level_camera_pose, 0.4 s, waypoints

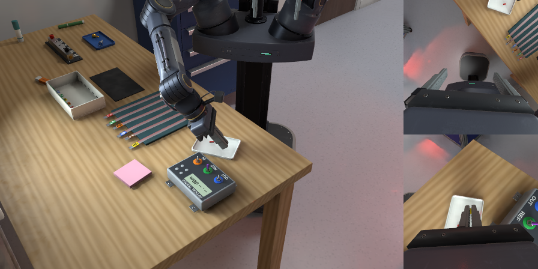R 43 763 888, 57 82 -6, -10 0 -99, 4. L 207 486 1150, 0 100 0, -98 0 20, 110. Camera 1597, -2 63 77, 100 3 0
R511691472557582494490500401004 L552622538500600500402500520110

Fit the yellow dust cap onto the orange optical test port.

R507672468525596485502484401000
